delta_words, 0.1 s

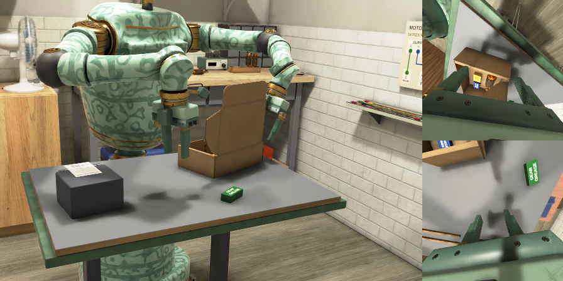R -72 329 1054, 5 100 6, 78 0 -63, 47. L 156 351 1358, -38 90 -22, 73 15 -67, 103. Base. Camera 453, 1 27 96, 100 -4 0

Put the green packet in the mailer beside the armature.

R right 45 up 1 near 22 ccw 1 L right 0 B500500500
